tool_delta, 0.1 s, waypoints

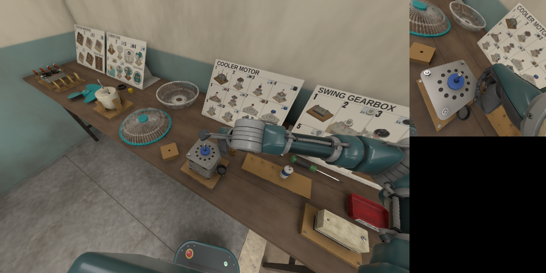R 58 450 316, -13 99 -3, -3 3 100, 0, tips 15 37 106, 19 57 108, 7 45 63, -10 43 56, -22 42 51. Base. Camera 564, 0 76 65, 100 0 0

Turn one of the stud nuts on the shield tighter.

R500500491500500501500t500499500i500501500m500500500r500499500l501499501 B500500500
